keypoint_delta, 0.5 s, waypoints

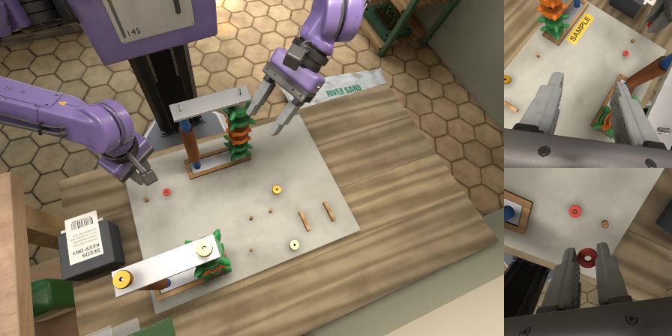R -227 621 251, 0 100 -1, -55 -1 -84, 21. L 51 451 303, -47 75 -46, -70 0 71, 51. Base. Camera 786, 5 91 40, 100 -6 0

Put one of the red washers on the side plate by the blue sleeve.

R578316559484500488517500516 L523636389573518436614517516 B500500500
